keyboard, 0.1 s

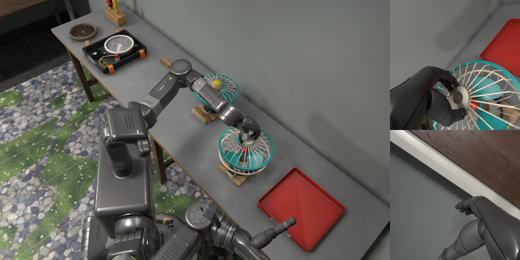R 225 621 161, 98 -12 16, 16 -2 -99, 96, tips 15 -12 123, 21 106 124, 4 106 125, -13 107 122, -28 104 102. L 245 1043 737, 0 100 0, -93 0 -37, 43, tips 16 -17 124, 24 -76 125, 5 -75 125, -10 -43 56, -22 -41 51. Base. Camera 1298, 1 80 60, 100 -1 0

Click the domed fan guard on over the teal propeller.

L> a1 f5 w1 x15
